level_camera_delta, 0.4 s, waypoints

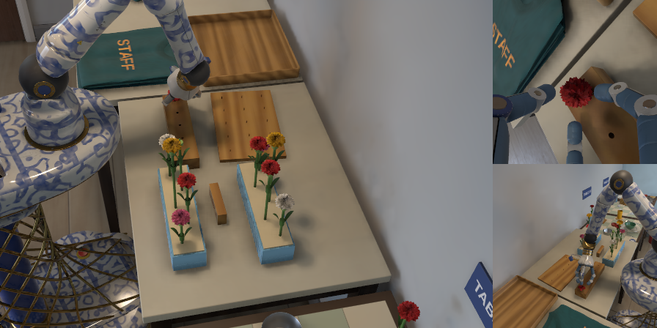R -156 1141 1394, -27 76 60, 32 65 -69, 48, tips 0 -32 147, 28 16 147, -28 16 147. Base. Camera 1225, 3 72 70, 100 -4 0

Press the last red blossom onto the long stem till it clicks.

R498508506499501500501t500499500i500500500m500500500 B500500500
